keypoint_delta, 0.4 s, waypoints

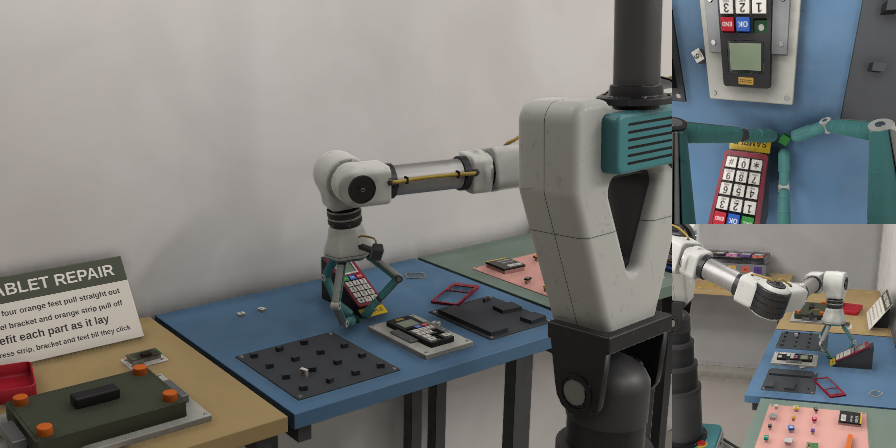R 33 626 1590, 10 99 7, -99 11 -12, 21, tips 0 -17 168, 15 8 168, -15 9 168. Base. Camera 608, 0 26 97, 100 1 0

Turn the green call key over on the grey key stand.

R500500500485502498515498502t500509500i493495500m508495500 B500500500
